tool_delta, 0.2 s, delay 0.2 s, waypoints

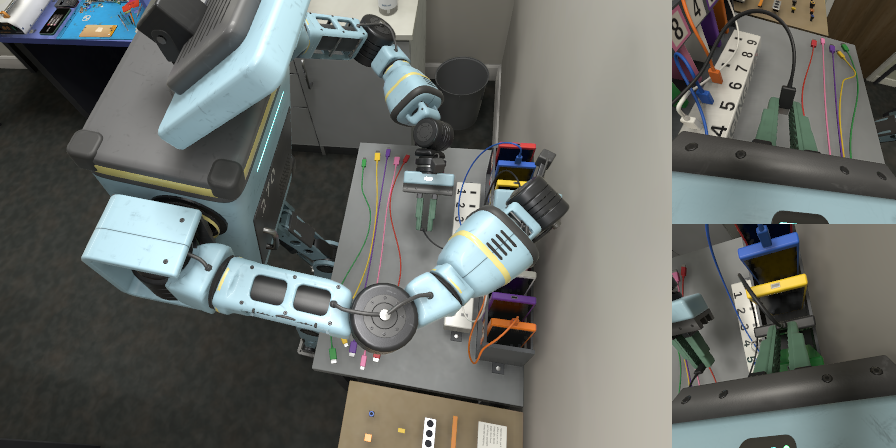R 240 835 469, 11 86 50, 98 -1 -20, 11. L 56 934 489, -17 50 -85, -98 1 20, 14. Base. Camera 1025, -14 87 48, 99 16 0

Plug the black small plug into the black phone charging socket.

R499500502501498500511 L499500500500499500486 B500500500
